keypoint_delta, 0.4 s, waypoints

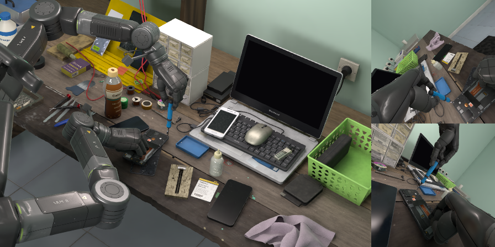R -51 1246 1374, 40 91 13, 90 -42 12, 0, tips 21 44 80, 17 48 125, 6 44 75, -10 40 66, -22 39 60. L 35 1126 1464, 6 100 1, -78 4 62, 3, tips 15 -34 124, 16 -58 126, 7 -45 62, -10 -43 56, -22 -42 51. Camera 1264, 4 63 77, 100 -7 0

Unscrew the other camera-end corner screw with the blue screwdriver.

R500500500t500500500i499500500m500500500r500500500l500500500 L504502498494500496495500524t501487496i502514495m500501501r500500500l500500500
